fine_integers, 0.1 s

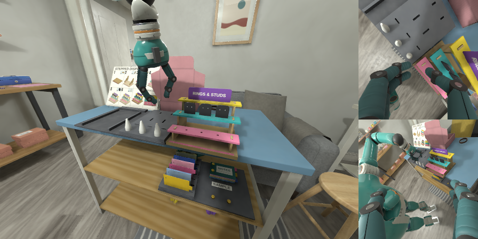R 381 -94 411, -8 83 -55, 88 -20 -43, 126, tips 0 -75 146, 12 74 147, -12 74 147. L 385 375 172, 23 13 -96, 95 -26 19, 28, tips 0 23 145, 12 -22 147, -12 -23 147. Base. Head 46 23. Camera 171 66 251, 64 66 -40, 72 -70 0
38096,-9352,41122,-18676,-11687,-5332,12610,0,-7491,14558,1152,7365,14673,-1152,7365,14673,38529,37544,17163,24310,18840,4123,2841,0,2306,14536,1152,-2238,14673,-1151,-2251,14658,0,0,0,8003,4088

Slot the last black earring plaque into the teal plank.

38233,-9350,41045,-18678,-11675,-5315,12610,0,-7487,14559,1152,7360,14675,-1151,7360,14675,38635,37299,16859,24394,18809,4104,2868,0,2337,14544,1151,-2273,14683,-1152,-2230,14664,0,0,0,7998,4085
